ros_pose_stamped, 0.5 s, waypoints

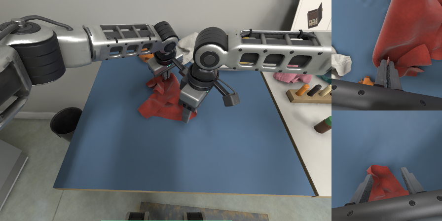R 390 -77 142, 1 4 -100, -82 57 2, 62. L 586 -1 101, 34 -3 -94, -50 84 -20, 4. Base. Head 0 55. Camera 112 0 538, 57 0 -82, 0 -100 0
right_pose: {position: {x: 0.3902, y: -0.0775, z: 0.1423}, orientation: {x: -0.463, y: 0.886, z: 0.016, w: 0.013}}
right_gripper: {position: 0.0620}
left_pose: {position: {x: 0.5863, y: -0.0009, z: 0.1007}, orientation: {x: -0.274, y: 0.946, z: -0.060, w: 0.160}}
left_gripper: {position: 0.0037}
base: {forward: 0.0000, left: 0.0000, turn_left: 0.000}
head: {pan: 0.000, tilt: 0.959}

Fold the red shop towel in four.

right_pose: {position: {x: 0.3970, y: -0.0728, z: 0.1257}, orientation: {x: -0.598, y: 0.801, z: 0.000, w: 0.014}}
right_gripper: {position: 0.0510}
left_pose: {position: {x: 0.5862, y: -0.0009, z: 0.1007}, orientation: {x: -0.274, y: 0.946, z: -0.060, w: 0.160}}
left_gripper: {position: 0.0032}
